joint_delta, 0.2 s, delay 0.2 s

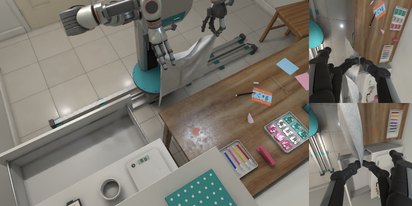R joints 137 54 -96 122 112 -95 68, 501 -272 1115, 34 0 -94, 94 1 34, 0, tips 0 -7 146, 23 77 145, 0 10 147, -23 88 141. L joints 136 21 -103 90 -66 88 67, 498 47 1115, 34 0 -94, 94 1 34, 0, tips 0 7 145, 23 -78 145, 0 -10 146, -23 -78 145. Torso joints 529. Base. Camera 1056 -612 1857, -43 24 -87, 48 88 1

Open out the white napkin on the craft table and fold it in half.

R501500501500501499500500t500520489i500500500m500472484r500500500 L399503643493407601535500t500464473i500500500m500548460r500500500 T499 B500500500
